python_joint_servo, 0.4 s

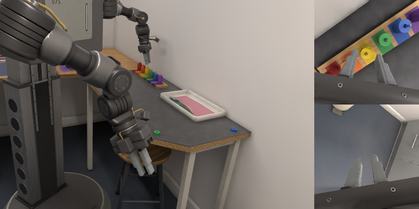R joints 93 24 -123 101 -46 -33 65, 608 -178 90, 52 5 -85, 84 10 53, 21. L joints 93 135 -107 83 -62 9 53, -1 770 106, 25 7 -96, 25 -97 -1, 36. Torso joints 742. Base. Camera 918 -718 563, -44 81 -40, 85 52 10
right.servo_j([1.616, 0.424, -2.143, 1.765, -0.794, -0.574, 1.127])
right.gripper.move(0.021)
left.servo_j([1.625, 2.364, -1.874, 1.450, -1.085, 0.150, 0.931])
left.gripper.move(0.036)
torso.move(0.742)
base.move(0.000, 0.000, 0.000)

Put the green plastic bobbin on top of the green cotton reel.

left.servo_j([1.616, 2.365, -1.863, 1.454, -1.091, 0.155, 0.935])
